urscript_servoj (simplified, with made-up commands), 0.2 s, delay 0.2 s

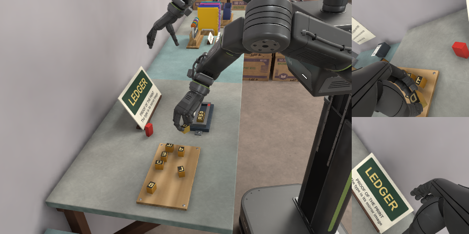R joints 122 52 -110 108 79 -69 58, 554 -210 245, 0 0 -100, 100 0 0, 81, tips 13 -10 103, 18 89 104, 3 90 105, -11 90 102, -24 88 86. L joints 120 13 -134 110 75 -70 131, 513 90 85, 0 1 -100, -81 -58 0, 19, tips 13 -23 104, 20 -55 105, 5 -55 105, -8 -35 47, -18 -35 43. Torso joints 710. Base. Camera 572 843 639, -4 -82 -57, -100 8 -5
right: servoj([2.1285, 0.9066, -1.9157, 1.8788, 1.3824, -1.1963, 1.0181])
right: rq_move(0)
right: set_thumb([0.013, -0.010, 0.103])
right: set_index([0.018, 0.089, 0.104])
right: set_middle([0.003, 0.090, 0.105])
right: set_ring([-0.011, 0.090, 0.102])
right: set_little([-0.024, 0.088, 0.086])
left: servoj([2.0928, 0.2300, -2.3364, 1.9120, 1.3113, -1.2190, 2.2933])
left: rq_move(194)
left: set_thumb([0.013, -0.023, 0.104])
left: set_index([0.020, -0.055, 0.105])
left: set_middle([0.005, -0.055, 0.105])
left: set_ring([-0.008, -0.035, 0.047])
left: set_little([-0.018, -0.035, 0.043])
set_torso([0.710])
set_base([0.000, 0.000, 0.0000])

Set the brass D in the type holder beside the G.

right: servoj([2.1281, 0.9068, -1.9159, 1.8789, 1.3816, -1.1955, 1.0184])
left: servoj([1.9993, 0.1572, -2.1305, 2.0551, 1.0324, -1.1090, 1.9802])
left: rq_move(241)
left: set_thumb([0.014, -0.037, 0.100])
left: set_index([0.019, -0.047, 0.103])
left: set_middle([0.005, -0.049, 0.102])
left: set_little([-0.018, -0.035, 0.044])
